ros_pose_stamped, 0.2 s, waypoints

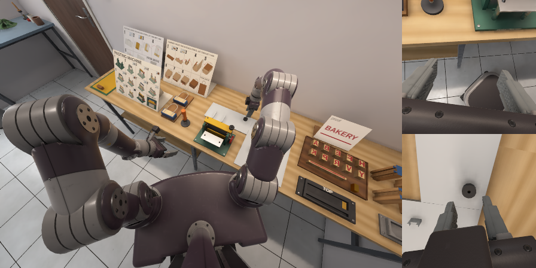R 515 -397 81, -1 1 -100, 95 -32 -1, 42. L 326 110 131, 36 -50 -79, -80 -60 1, 94. Base. Camera 9 -11 758, 50 -7 -86, -15 -99 0
right_pose: {position: {x: 0.5152, y: -0.3970, z: 0.0810}, orientation: {x: -0.812, y: -0.584, z: 0.001, w: 0.006}}
right_gripper: {position: 0.0424}
left_pose: {position: {x: 0.3256, y: 0.1098, z: 0.1309}, orientation: {x: 0.847, y: -0.421, z: 0.289, w: 0.149}}
left_gripper: {position: 0.0940}
base: {forward: 0.0000, left: 0.0000, turn_left: 0.000}

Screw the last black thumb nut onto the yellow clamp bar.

right_pose: {position: {x: 0.5153, y: -0.3965, z: 0.0808}, orientation: {x: -0.812, y: -0.584, z: 0.002, w: 0.003}}
left_pose: {position: {x: 0.3259, y: 0.1096, z: 0.1308}, orientation: {x: 0.847, y: -0.421, z: 0.289, w: 0.149}}
base: {forward: 0.0001, left: 0.0001, turn_left: 0.001}
